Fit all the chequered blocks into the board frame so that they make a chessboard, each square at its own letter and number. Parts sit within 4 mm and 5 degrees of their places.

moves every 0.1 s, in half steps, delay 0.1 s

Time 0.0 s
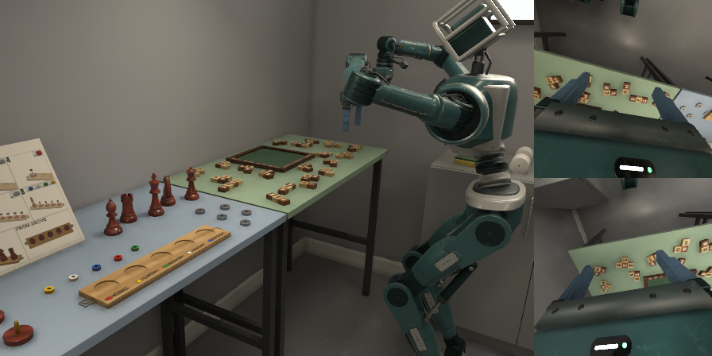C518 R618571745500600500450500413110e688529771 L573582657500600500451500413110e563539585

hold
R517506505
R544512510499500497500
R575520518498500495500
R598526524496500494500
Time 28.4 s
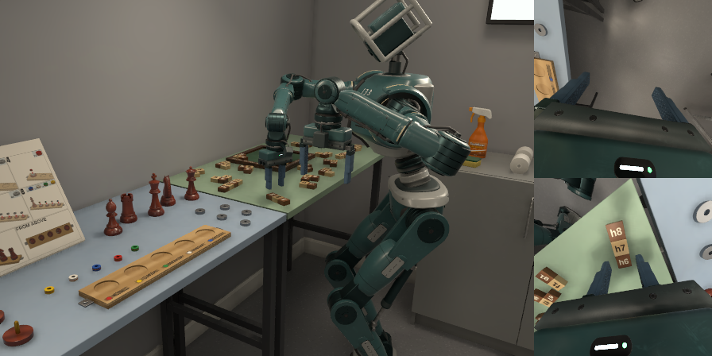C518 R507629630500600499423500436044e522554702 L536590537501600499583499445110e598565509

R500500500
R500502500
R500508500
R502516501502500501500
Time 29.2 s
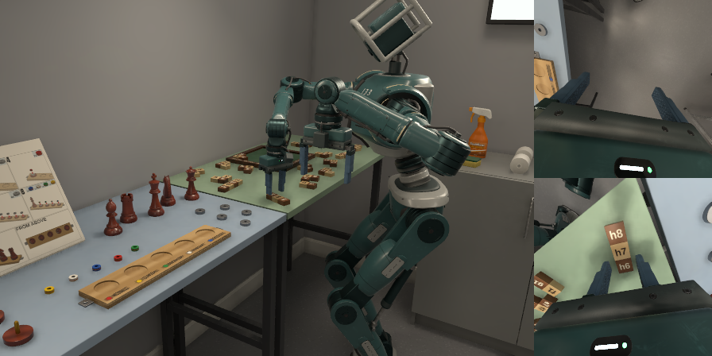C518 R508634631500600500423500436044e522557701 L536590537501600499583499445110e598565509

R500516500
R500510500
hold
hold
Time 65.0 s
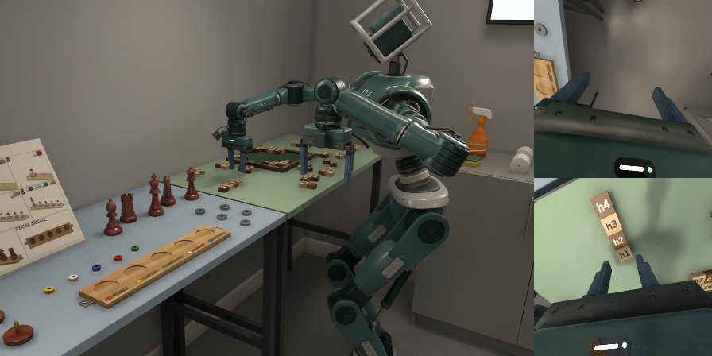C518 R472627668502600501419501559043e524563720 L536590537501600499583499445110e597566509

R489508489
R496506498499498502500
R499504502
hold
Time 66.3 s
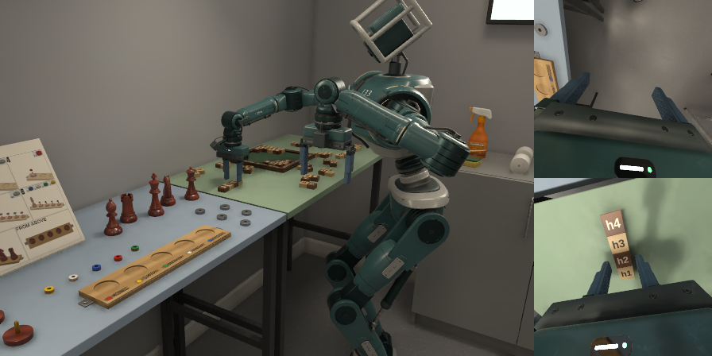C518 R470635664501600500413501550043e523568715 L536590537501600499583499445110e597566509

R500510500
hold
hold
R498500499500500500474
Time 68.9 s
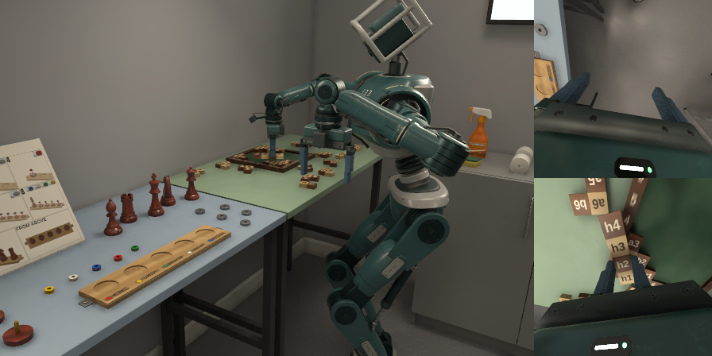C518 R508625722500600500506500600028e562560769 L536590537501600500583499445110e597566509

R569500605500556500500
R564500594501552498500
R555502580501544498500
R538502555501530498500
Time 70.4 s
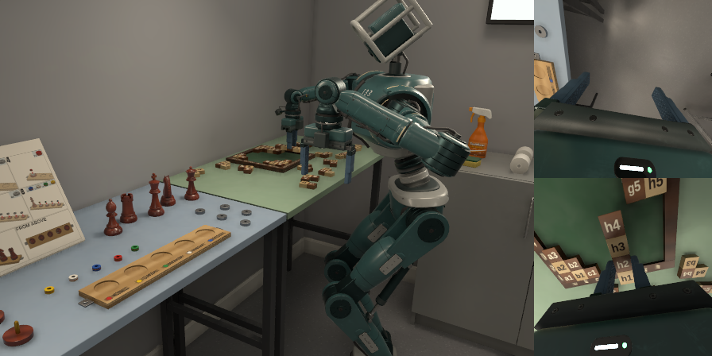C518 R528625752500600500555500584028e596561780 L537590539501600500583499445110e598566510

B486472502
B486471502
B487475502
B490481501
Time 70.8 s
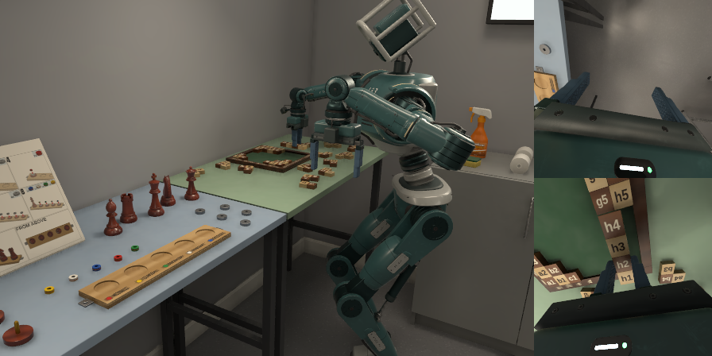C518 R534625763500600500554500584028e602561791 L545590551501600499584499445110e605566521

B494489501
hold
hold
hold
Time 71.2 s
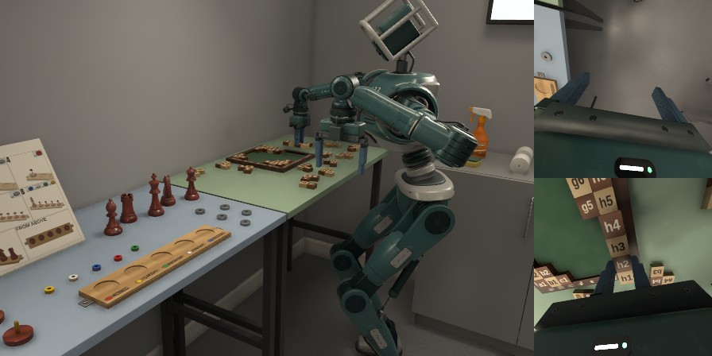C518 R536625767500600500554501584028e605561796 L548590555501600499584499446110e609566527

hold
hold
hold
R498504499
R498510499
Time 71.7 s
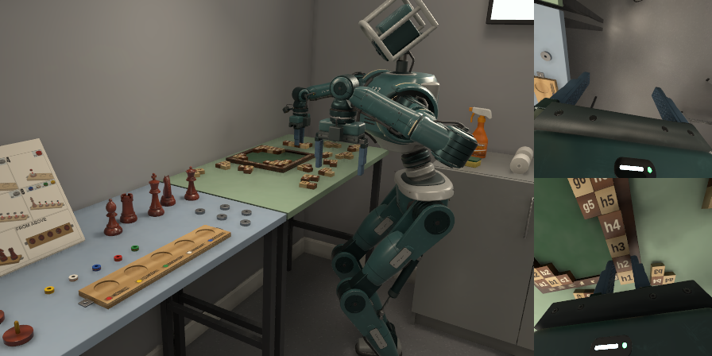C518 R536625766500600500554500584028e605561796 L547590554501600499584499446110e609566527

R501514498
R501514498
R500510500
R499508502
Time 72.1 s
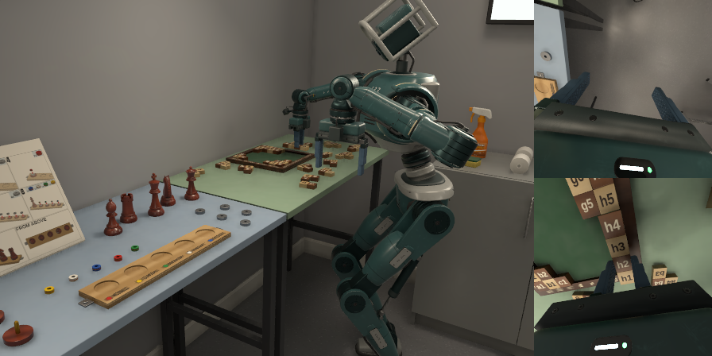C518 R536628766500600500554500584028e604561796 L547590554501600499584499446110e609566527

R500508500
hold
R498502499
hold
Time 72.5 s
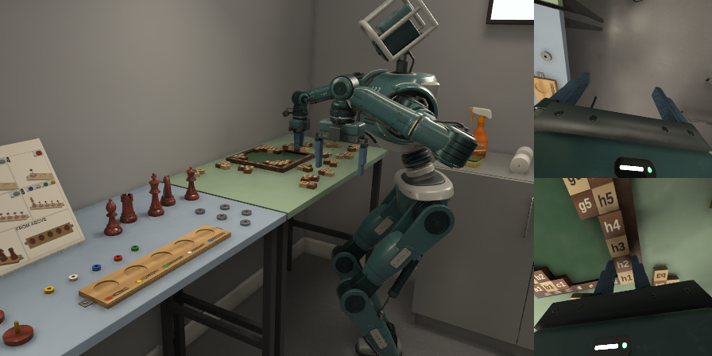C518 R536630766500600500554500584028e604562796 L547590554501600499584499446110e609566527

R500500500
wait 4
R499500497
hold
hold
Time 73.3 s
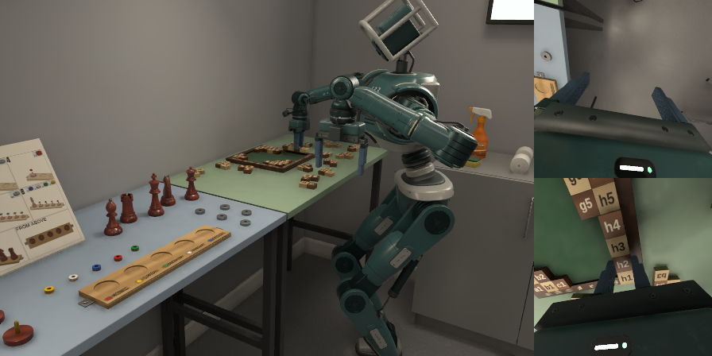C518 R536630766500600500554500584028e604562796 L547590554501600499584499446110e609566527

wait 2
R499502497500498500500
R499504497
R499504497
R500506500
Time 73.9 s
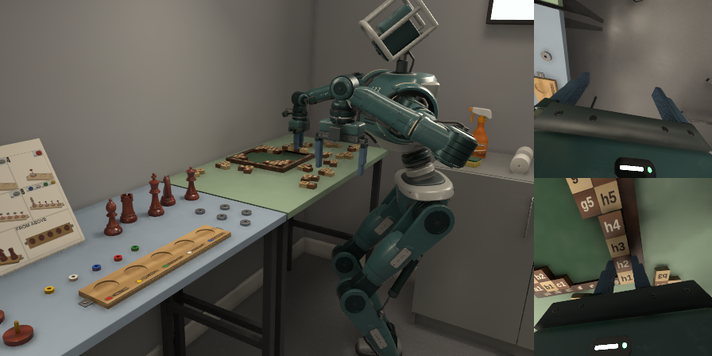C518 R536630766500600500553500585028e603562796 L547590554501600499584499446110e609566527

R500506500
R500506500
R499506502
R499508502
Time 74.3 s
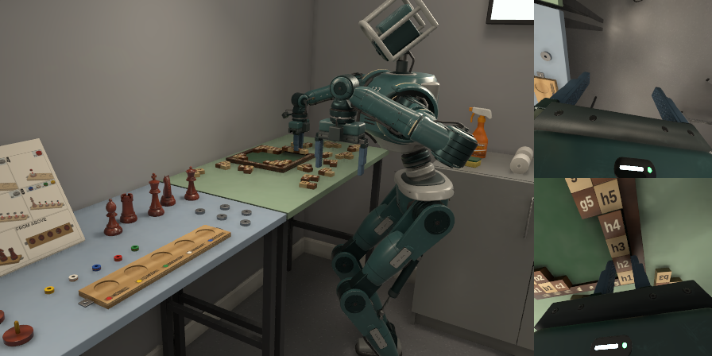C518 R535631765500600500553500585028e603562796 L547590554501600499584499446110e609566527

R500508500
R500508500
R502510501
R502510501
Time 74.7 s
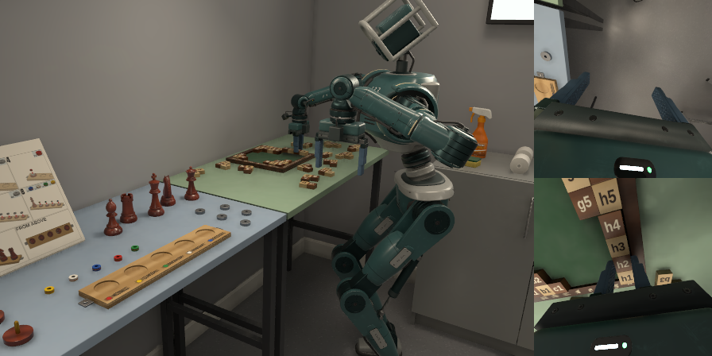C518 R535633766500600500553500585028e603562796 L547590554501600499584499446110e609566527

R502506501
R502502501500500500510
R502500501500500500506
R500500500
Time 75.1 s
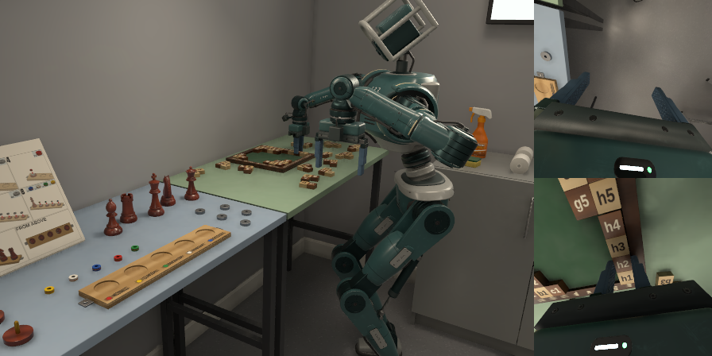C518 R536635766500600500553501585032e603562796 L547590554501600499584499446110e609566527

hold
hold
hold
R500488500
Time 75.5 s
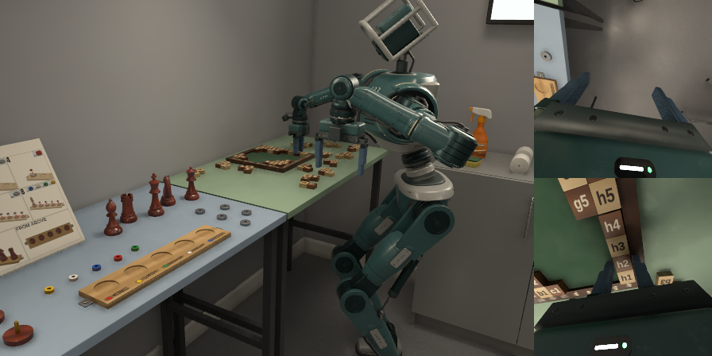C518 R536635766500600500553501585034e603562796 L547590554501600499584499446110e609566527

R501474498500498500500
R500464478500488500500
R500462454500472500500
R500472422500454500500
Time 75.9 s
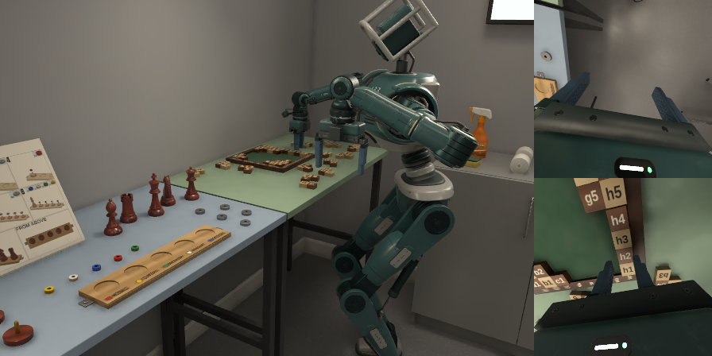C518 R536629763500600500548501588034e603562796 L547590555501600499584499446110e609566527

R500484396500438500509
R500494381501428498500
R499498378501426498500e404500475
R496500377498426499500e397498465
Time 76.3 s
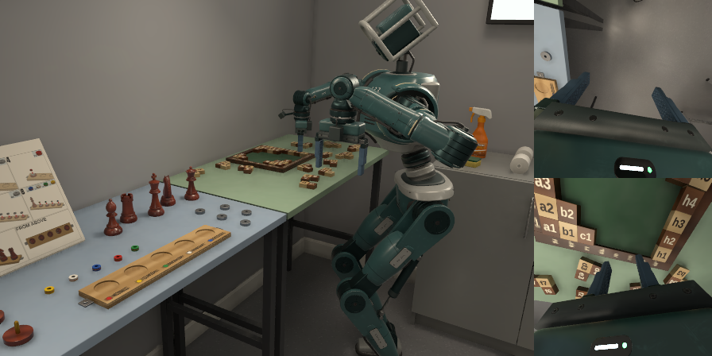C518 R536626740500600500502500600043e591562794 L547590554501600499584499446110e609566527

R492500375498426499500e388500451
R498500376500426500500e387502437
R505500379500426500500e395498430
R509502376498426499500
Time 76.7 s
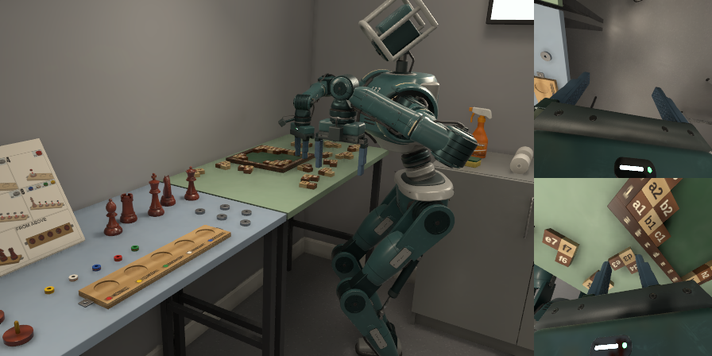C518 R535626713500600501448500585043e567562783 L547590554501600499584499446110e609566527

R507504379498428499500
R505508389498434499500
R502510408497444501500
R500510437499462502500
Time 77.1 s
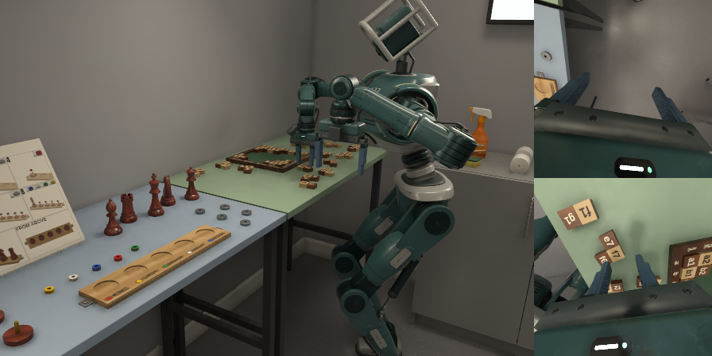C518 R537627687501600500412501547043e547563764 L547590554501600499584499446110e609566527

R501506466500480500500
R500506485498492499500
R499506497
hold
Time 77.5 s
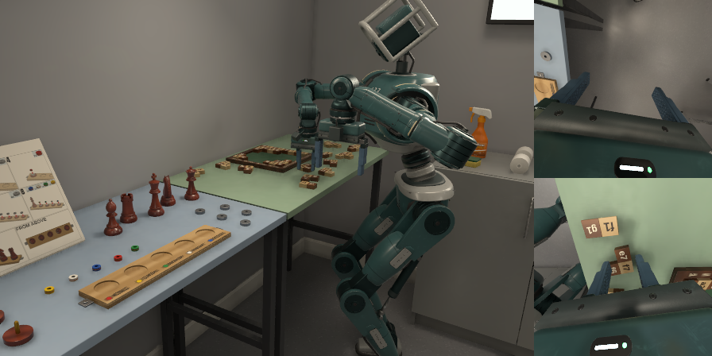C518 R537628680501600500406501534043e541565755 L547590554501600499584499446110e609566527

hold
hold
R500510500
R500518500
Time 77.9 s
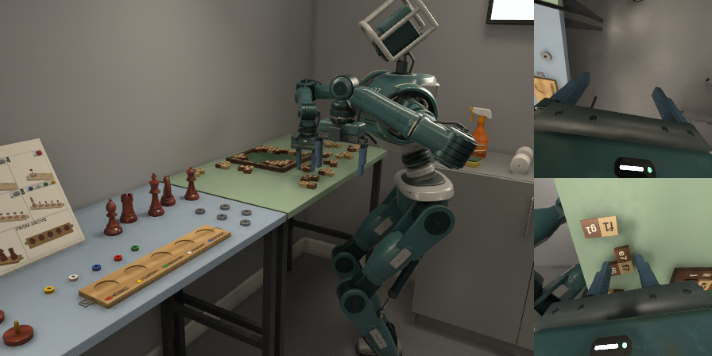C518 R537629681501600500406501534043e541565756 L547590554501600499584499446110e609566527

R500524500
R501528503500498500500
R501530503
R500526500
